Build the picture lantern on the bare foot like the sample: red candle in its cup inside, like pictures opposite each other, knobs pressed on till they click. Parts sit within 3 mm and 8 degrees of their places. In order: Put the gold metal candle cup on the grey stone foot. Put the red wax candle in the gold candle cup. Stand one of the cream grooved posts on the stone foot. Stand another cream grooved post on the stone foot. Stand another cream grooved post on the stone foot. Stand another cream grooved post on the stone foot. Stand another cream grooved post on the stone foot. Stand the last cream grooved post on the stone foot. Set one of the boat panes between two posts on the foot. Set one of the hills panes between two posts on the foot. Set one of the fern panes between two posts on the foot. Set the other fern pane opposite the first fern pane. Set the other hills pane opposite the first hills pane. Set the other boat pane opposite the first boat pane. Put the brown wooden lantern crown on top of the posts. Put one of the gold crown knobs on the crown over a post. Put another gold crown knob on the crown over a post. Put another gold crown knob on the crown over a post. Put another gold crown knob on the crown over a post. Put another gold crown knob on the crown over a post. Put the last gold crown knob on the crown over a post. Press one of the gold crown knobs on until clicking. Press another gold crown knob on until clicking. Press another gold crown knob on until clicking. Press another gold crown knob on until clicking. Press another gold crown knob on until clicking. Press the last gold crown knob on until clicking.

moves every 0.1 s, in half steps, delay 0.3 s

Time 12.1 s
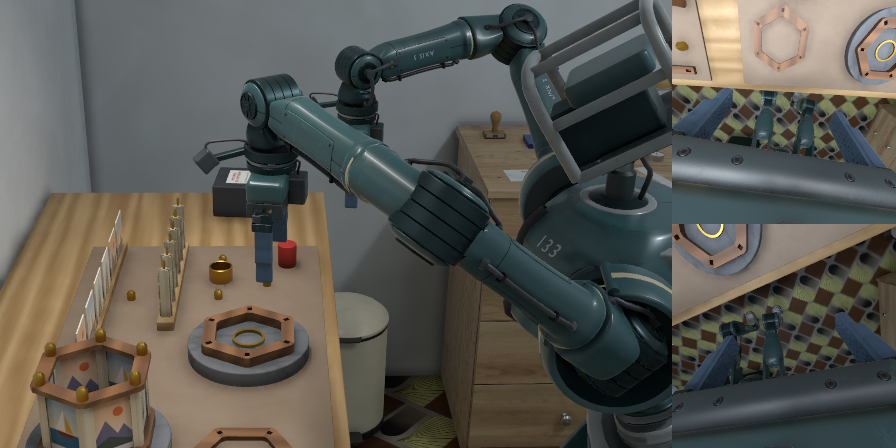C525 R509668642500600499510501599110e578605672 L481651546500600500511500599110e528608488

hold
R500496500 L500496500
R500484500e500484500 L500484500e500484500
R500466500e500466500 L500466500e500466500
R500452500e500456500 L500452500e500456500
R500448500e501454498 L500448500e501454503
R500452500e501456498 L500452500e501456503
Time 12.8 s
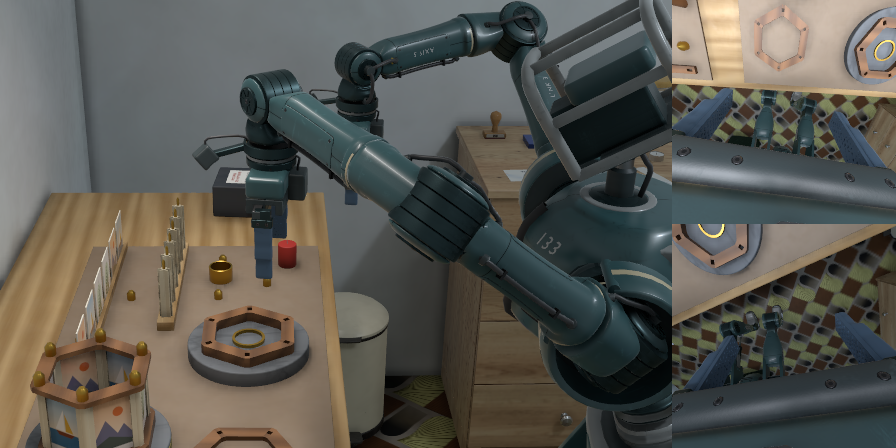C525 R509665642500600499510501599110e578603672 L481648546500600500511500599110e528607488

R500456500e500458500 L500456500e500458500
R500458500e500458500 L500458500e500458500
R500460500e500458500 L500460500e500458500
R500460500e500458500 L500460500e500458500
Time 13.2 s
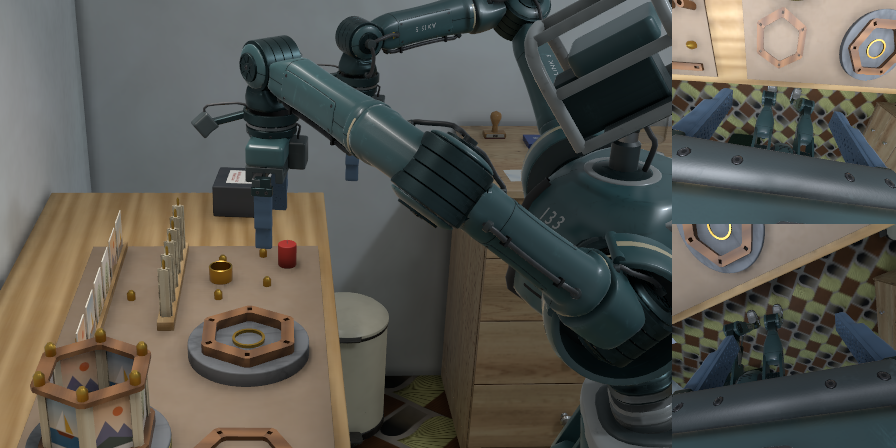C525 R509655642500600499510501599110e578594672 L481637546500600500511500599110e528598489

R500468500e499460502 L500468500e499460497
R500482500e497472503 L500482500e498472495
hold
hold
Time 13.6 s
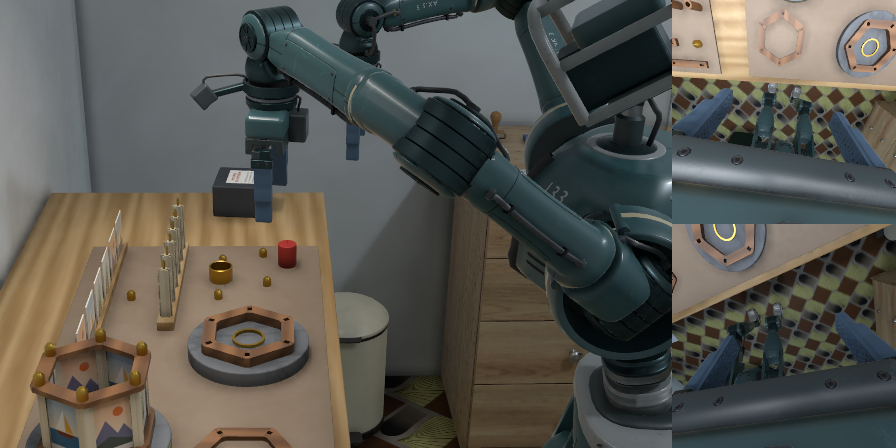C525 R509646642500600499510501599110e578585672 L481629546500600500511500599110e528589489

hold
hold
hold
B500499502
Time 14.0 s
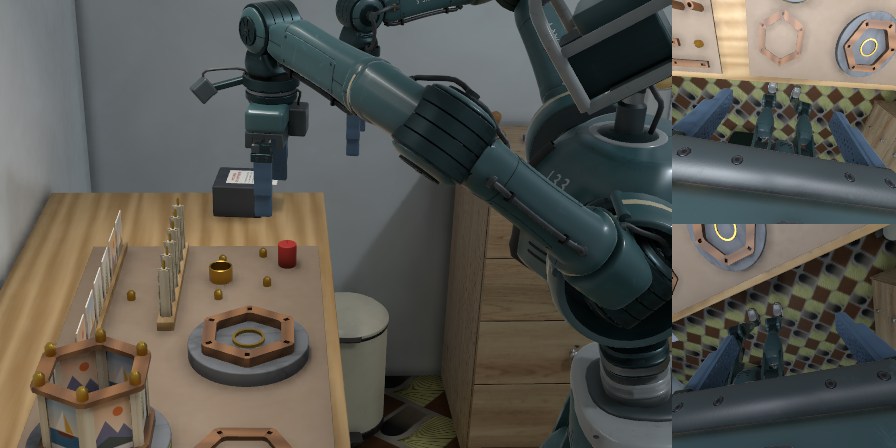C525 R509645642500600500510500599110e578581673 L481628546500600500511500599110e528585488

B499497506
B497494511
B496490517
B495487523
B495484528
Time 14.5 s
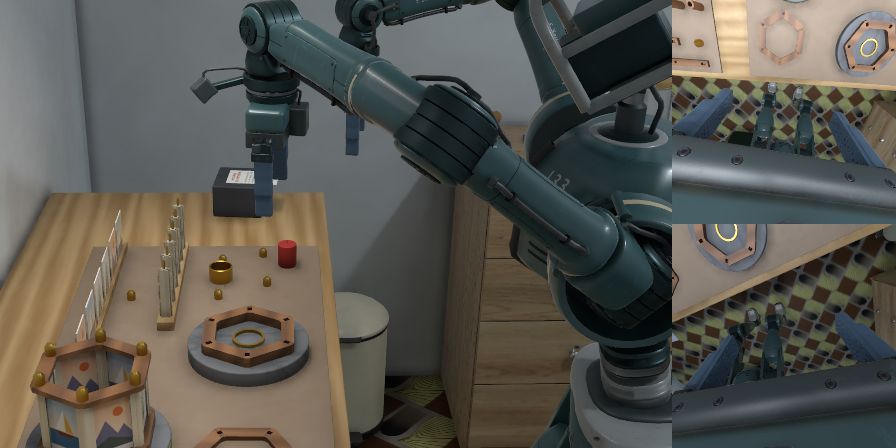C525 R509644642500600500510500600110e578581673 L481627545500600500510500600110e529585488

B494481533
B492477539
B491475543
B491473547
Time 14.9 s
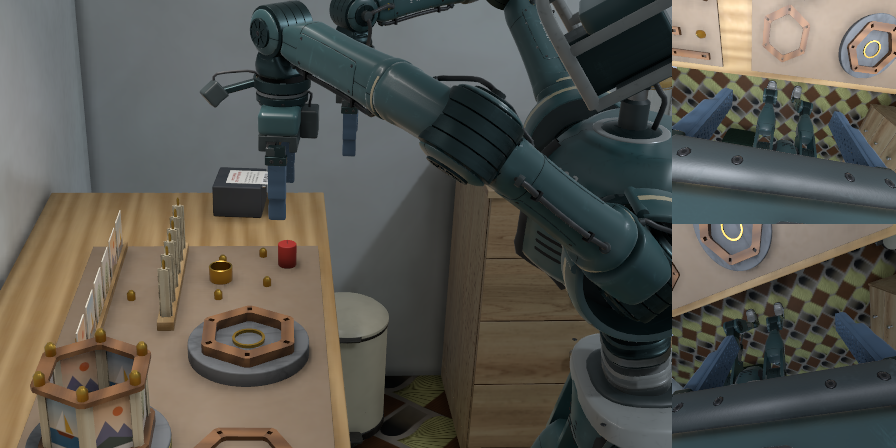C525 R506644641500600500503500600110e573581676 L485627543500600500503500600110e536585488

B491470552
B490468556
B489466560
B488464562
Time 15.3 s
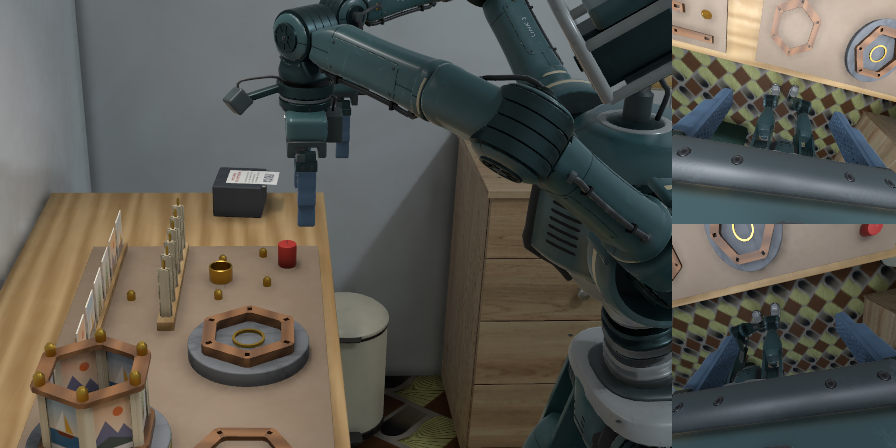C525 R502644638500600500491500600110e563581681 L493627538500600500491500600110e550585490

B488462564
B488461567
B488460569
B488460570
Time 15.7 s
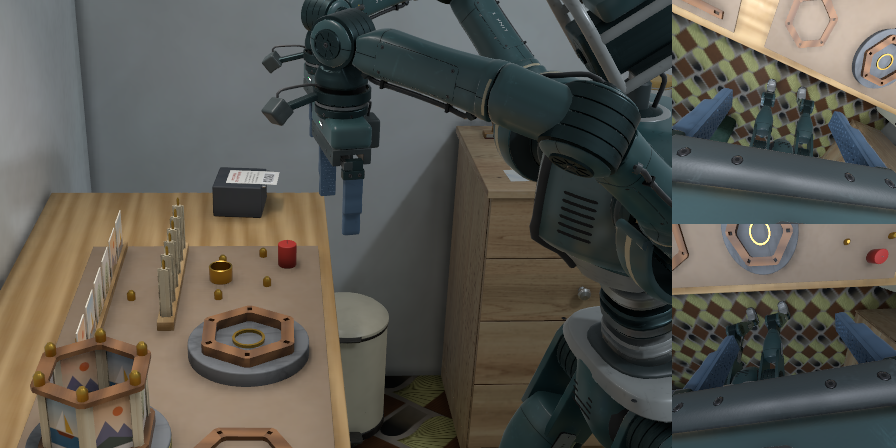C525 R495644633500600500474500596110e548581686 L504627533500600500474500596110e569585496

B488459570
B487459571
B487459571
B488460570
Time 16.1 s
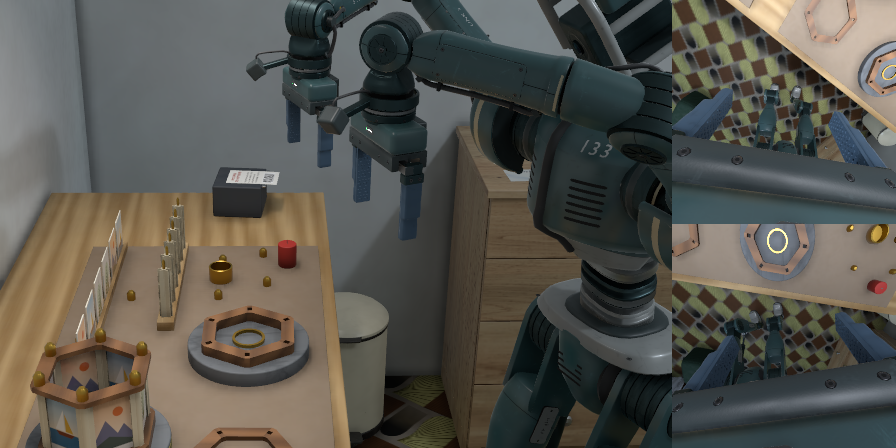C525 R489644626500600500455500589110e530581688 L518627529500600500455500589110e589585506

B488460569
B488461567
B488462565
B488464563
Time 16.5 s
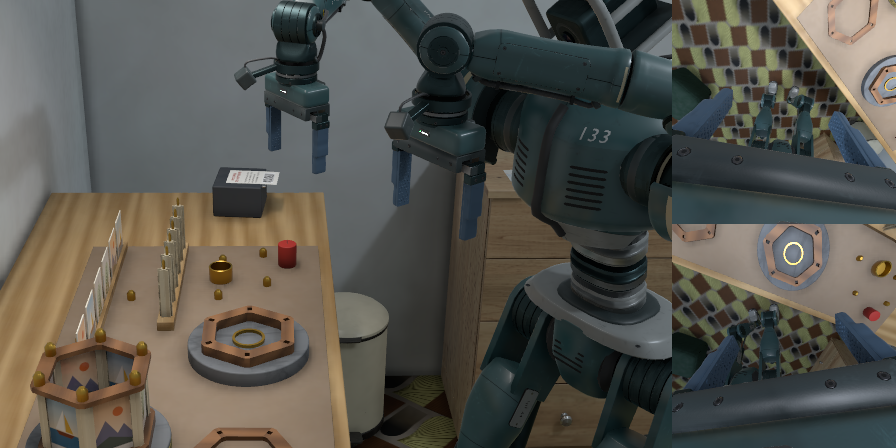C525 R485644617500600500437500578110e512581687 L533627529500600500437500578110e607585521

B489465561
B490468556
B490470552
B491472548
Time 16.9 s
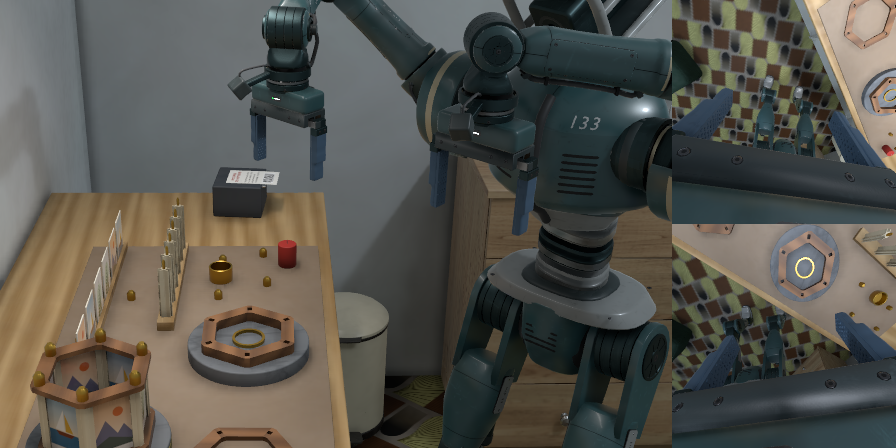C525 R482644609500600500423500564110e495581682 L546627532500600500423500564110e621585539

B492474545
B492478540
B493480535
B494483529
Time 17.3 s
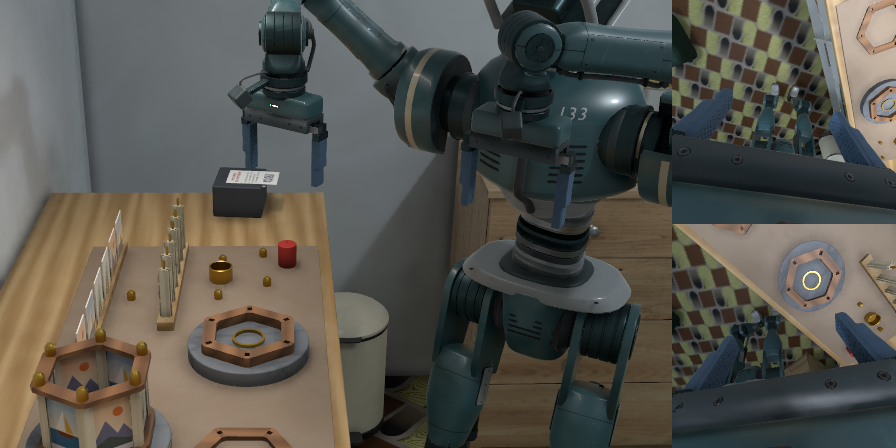C525 R481644601500600500414500551110e482581676 L557627535500600500414500551110e629585554

B495486524
B496490519
B497493513
B499496507
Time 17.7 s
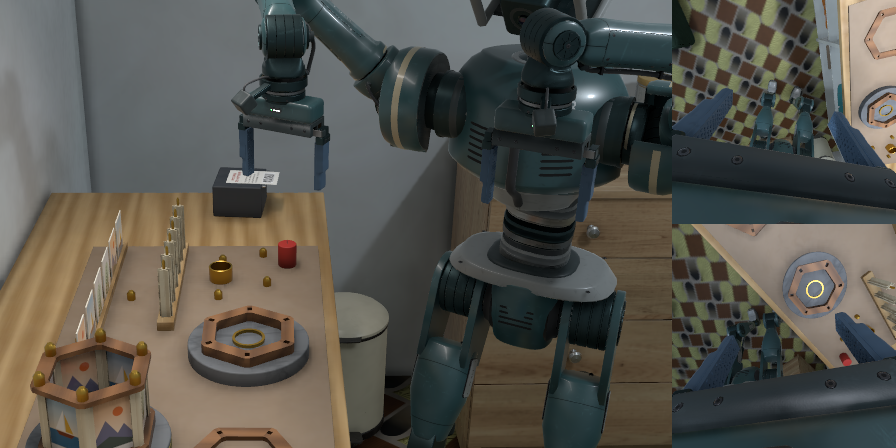C525 R481644596500600500409500541110e474581671 L564627539500600500409500541110e633585565

hold
hold
hold
hold
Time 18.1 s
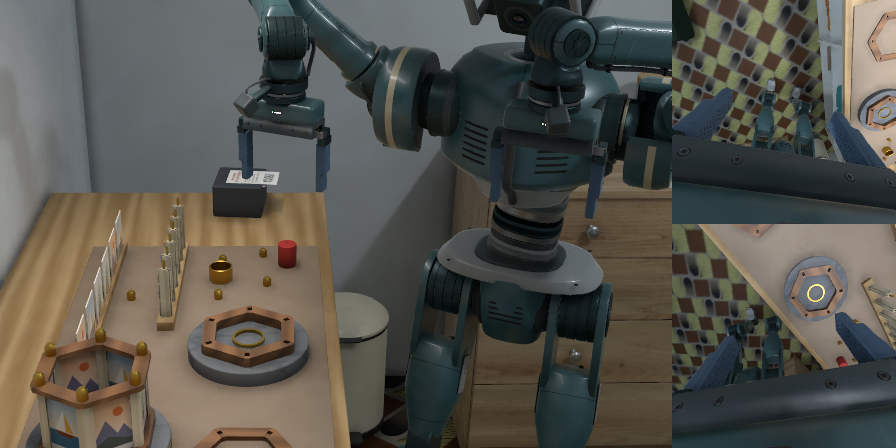C525 R482644594500600500407500537110e471581669 L566627541500600500407500537110e635585570

hold
hold
R496508511500504500460e487514512
R490520528500510500460e473530526
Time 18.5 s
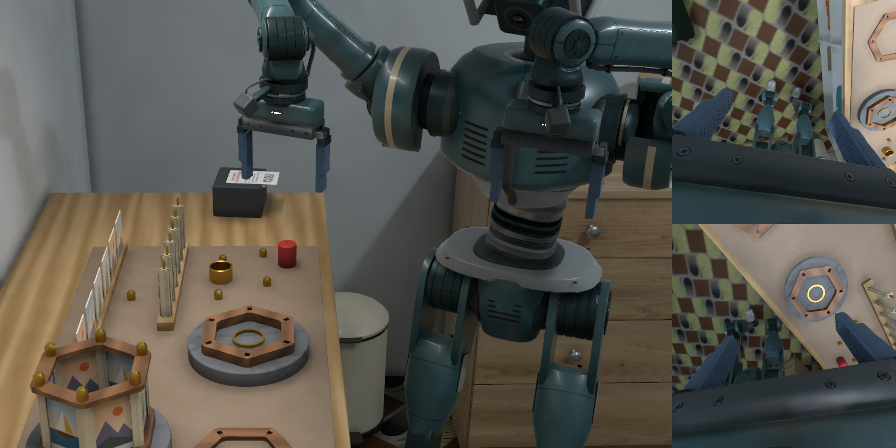C525 R482644594500600500407500537110e471581669 L566627540500600500407500537110e635585570

R479536552500518500460e467540550
R470550570500524500466
R467558579500526500500
R467560584500528500500
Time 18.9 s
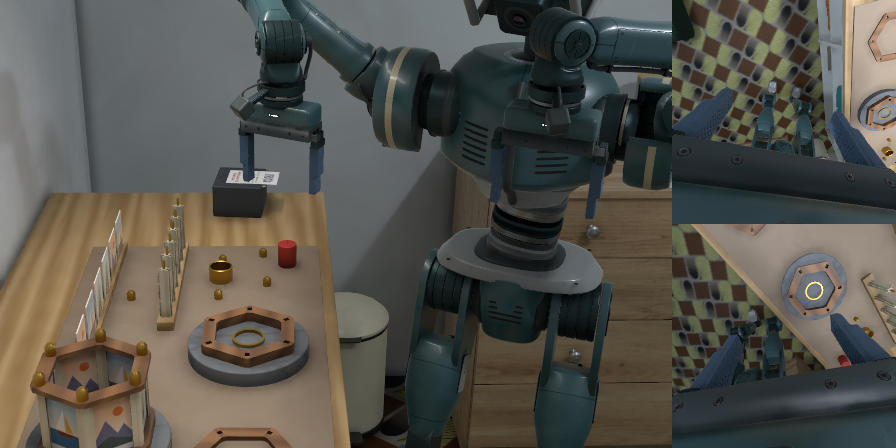C525 R480647598501600500409501542095e469584671 L566627540500600500407500537110e635585570

R469558580500528500500e479574582
R469558578502526501500e484582579
R473552569502524501500e496566569
R476546559502520501500e517518559
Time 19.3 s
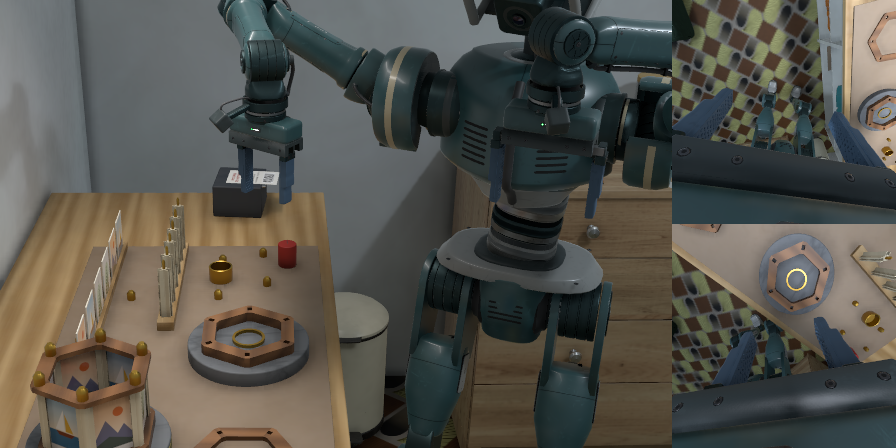C525 R473660615501600499419501559066e462597688 L566627540500600500407500537110e635585570

R478542556502518501500e538464554
R474548565502522501500e549446552
R469558578502528501500e554450552
R467564584500528500500
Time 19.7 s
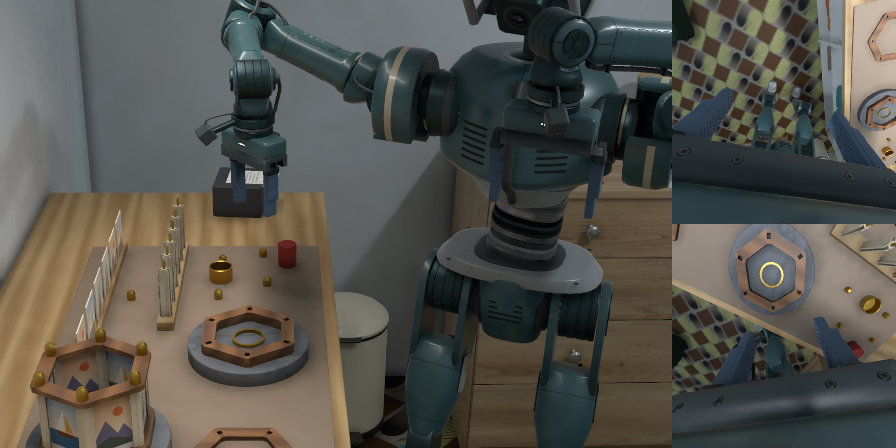C525 R468670629501600499430501571066e461609703 L566627540500600500407500537110e635585570

R467564584500528500500
R468566582500528500500
R468568582502528501500
R468568582502528501500
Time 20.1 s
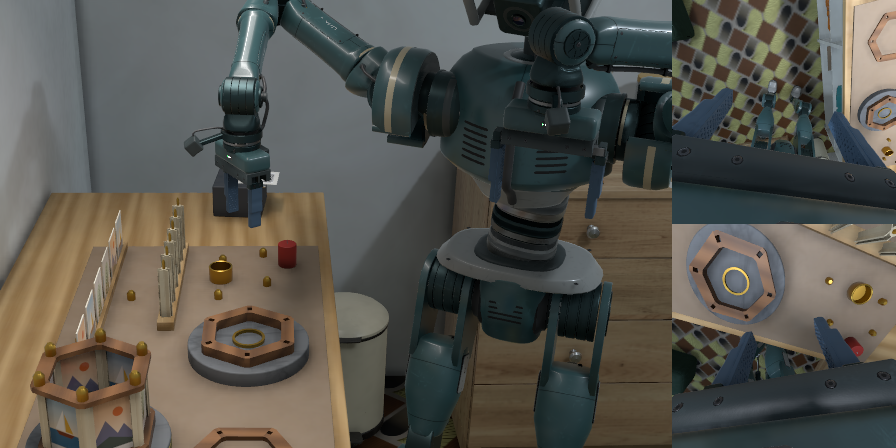C525 R461683645501600499445501583066e471599713 L566627540500600500407500537110e635585570

R469570580500528500500e507490498
R469570578500526500500e497494490
R469572578502526501500
R472576571502524501500
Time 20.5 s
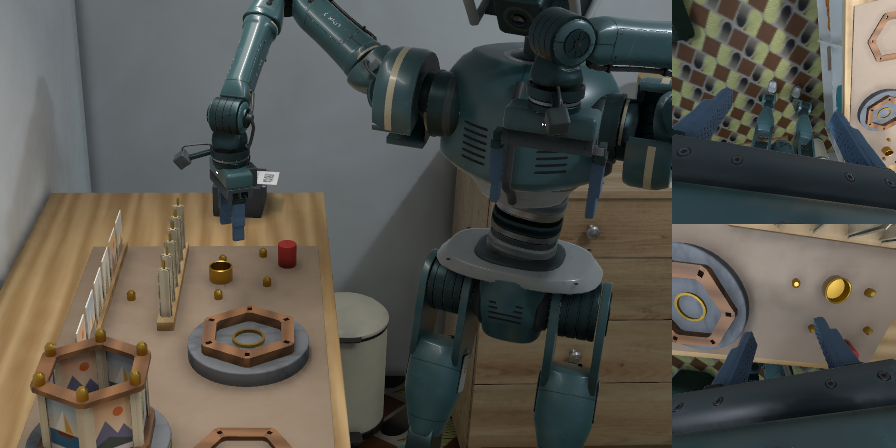C525 R454697663500600499463501593066e477596717 L566627540500600500407500537110e635585570

R475578561500522500500
R483566541500516500500
R491548518
R499526504
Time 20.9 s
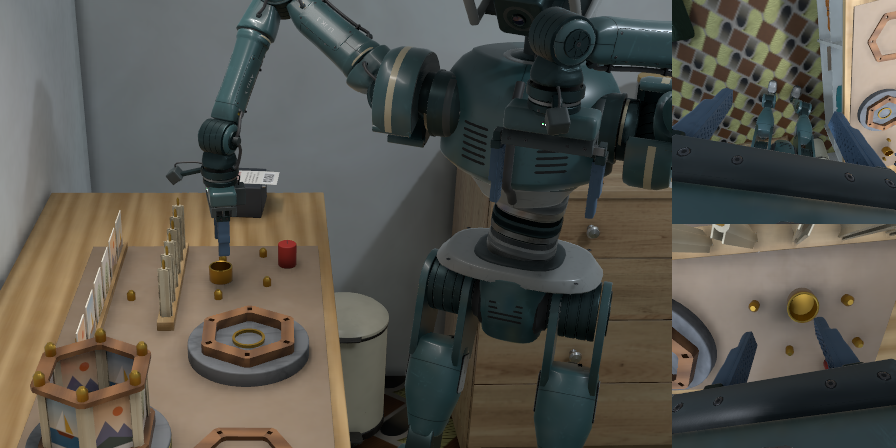C525 R448713679500600500481500598066e475597716 L566627540500600500407500537110e635585570

hold
hold
hold
hold
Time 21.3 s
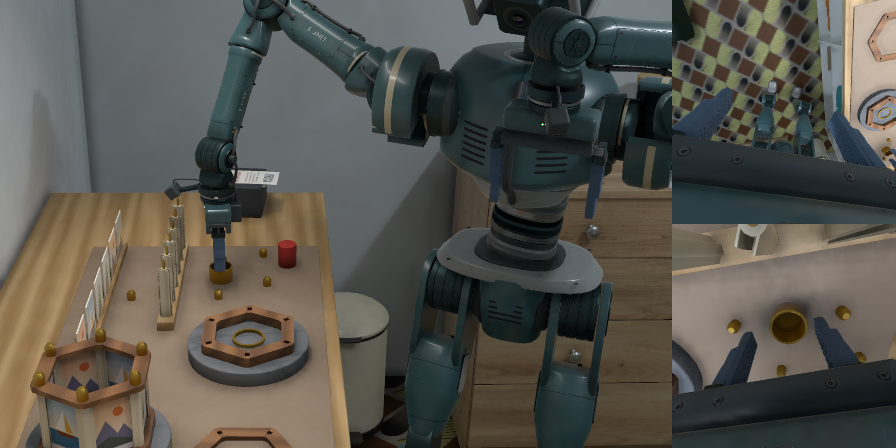C525 R447722682500600500486500599066e470603714 L566627540500600500407500537110e635585570

R501496504
R502496507
R502514507
R501536504
R499542502
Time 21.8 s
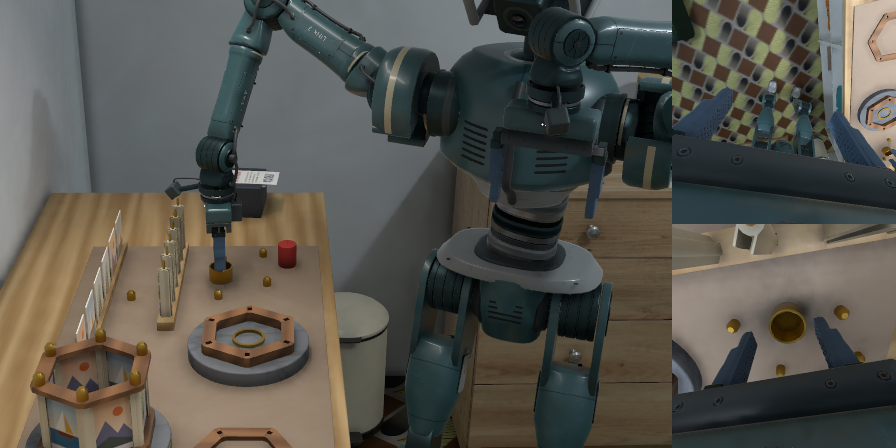C525 R447721683500600500486500599066e471602714 L566627540500600500407500537110e635585570

R500532500
R502516501
hold
hold
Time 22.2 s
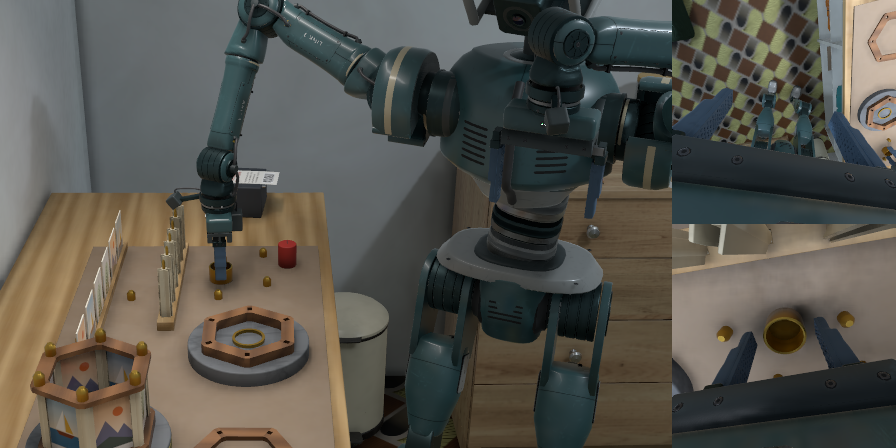C525 R447728684500600500486500599066e468606713 L566627540500600500407500537110e635585570

hold
R500500500500500500477
hold
hold
hold
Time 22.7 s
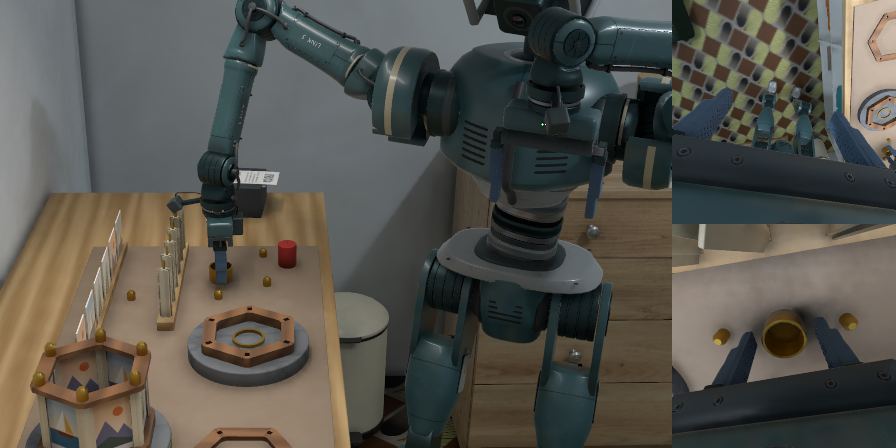C525 R447729684500600500486500599066e467607712 L566627540500600500407500537110e635585570

hold
R498500499500500500496
R498492499
R500478500
R506460483
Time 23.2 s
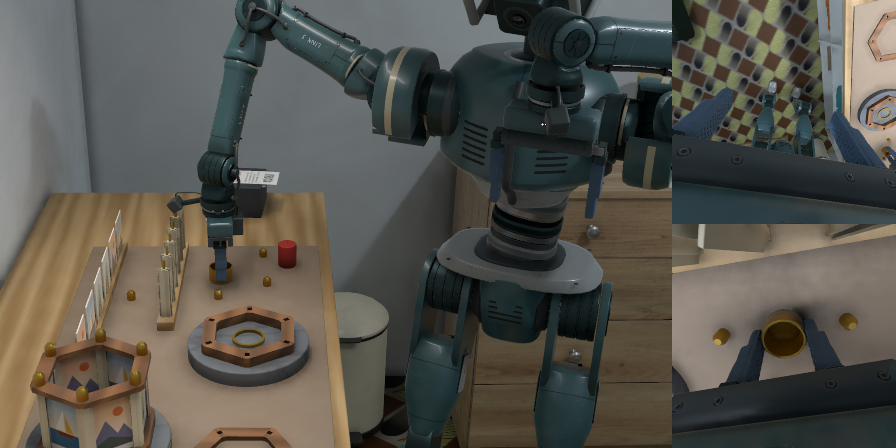C525 R447729684500600500486500599045e467607712 L566627540500600500407500537110e635585570

R513446454
R520446427
R524452411
R527462403e486520493
